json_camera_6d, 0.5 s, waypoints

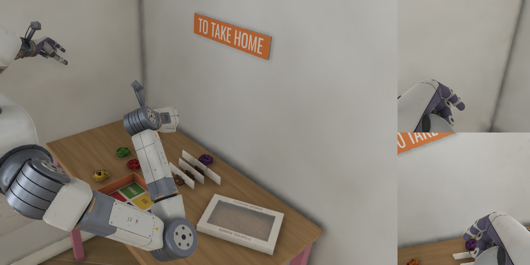R -129 -45 1190, -33 11 94, 92 -21 34, 48, tips 15 3 125, 15 88 125, 6 44 74, -10 40 66, -22 39 59. L -519 -296 1378, 61 35 71, 33 70 -63, 45, tips 15 -3 125, 15 -84 126, 6 -43 75, -10 -40 66, -21 -39 60. Base. Camera 905, 3 -86 -51
{"right": {"position": [-0.129, -0.045, 1.190], "rotation": [-0.231, -0.972, 0.031, 0.916, -0.207, 0.345], "gripper": 0.048, "thumb": [0.015, 0.003, 0.125], "index": [0.015, 0.088, 0.125], "middle": [0.006, 0.044, 0.074], "ring": [-0.010, 0.040, 0.066], "little": [-0.022, 0.039, 0.059]}, "left": {"position": [-0.519, -0.296, 1.378], "rotation": [0.718, -0.624, -0.309, 0.332, 0.697, -0.635], "gripper": 0.045, "thumb": [0.015, -0.003, 0.125], "index": [0.015, -0.084, 0.126], "middle": [0.006, -0.043, 0.075], "ring": [-0.010, -0.040, 0.066], "little": [-0.021, -0.039, 0.060]}, "base": [0.000, 0.000, 0.000]}

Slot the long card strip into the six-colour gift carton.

{"right": {"position": [-0.068, 0.007, 1.284], "rotation": [-0.319, -0.934, 0.161, 0.891, -0.237, 0.388], "gripper": 0.018, "thumb": [0.015, 0.023, 0.125], "index": [0.015, 0.065, 0.126], "middle": [0.006, 0.043, 0.075], "ring": [-0.010, 0.040, 0.066], "little": [-0.022, 0.039, 0.059]}, "left": {"position": [-0.463, -0.232, 1.399], "rotation": [0.732, -0.398, -0.553, -0.048, 0.780, -0.624], "gripper": 0.019, "thumb": [0.015, -0.021, 0.125], "index": [0.015, -0.065, 0.126], "middle": [0.006, -0.044, 0.075], "ring": [-0.011, -0.041, 0.067], "little": [-0.021, -0.039, 0.060]}, "base": [0.000, -0.001, 0.000]}
